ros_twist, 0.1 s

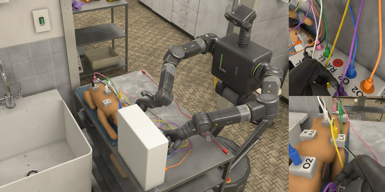R 674 -107 69, 55 -9 -83, -26 -96 -8, 0, tips 13 36 123, 17 58 125, 7 45 63, -10 43 56, -22 41 51. L 745 230 120, 84 20 -50, 4 90 43, 1, tips 15 -36 124, 16 -58 125, 7 -45 63, -10 -43 56, -22 -42 51. Base. Camera 1389 915 1141, -48 -64 -60, -81 58 4

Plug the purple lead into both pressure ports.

right_twist: {linear: {x: 0.000, y: 0.000, z: 0.000}, angular: {x: 0.00, y: 0.00, z: 0.00}}
right_gripper: {position: 0.000}
right_thumb: {thumb_x: 0.000, thumb_y: 0.000, thumb_z: 0.000}
right_index: {index_x: 0.000, index_y: 0.000, index_z: 0.000}
right_middle: {middle_x: 0.000, middle_y: 0.000, middle_z: 0.000}
right_ring: {ring_x: 0.000, ring_y: 0.000, ring_z: 0.000}
right_little: {little_x: 0.000, little_y: 0.000, little_z: 0.000}
left_twist: {linear: {x: 0.003, y: 0.003, z: 0.003}, angular: {x: 0.00, y: 0.06, z: -0.08}}
left_gripper: {position: 0.001}
left_thumb: {thumb_x: 0.000, thumb_y: 0.000, thumb_z: 0.000}
left_index: {index_x: 0.000, index_y: 0.000, index_z: 0.000}
left_middle: {middle_x: 0.000, middle_y: 0.000, middle_z: 0.000}
left_ring: {ring_x: 0.000, ring_y: 0.000, ring_z: 0.000}
left_little: {little_x: 0.000, little_y: 0.000, little_z: 0.000}
cmd_vel: {linear: {x: 0.000, y: 0.000}, angular: {z: 0.00}}
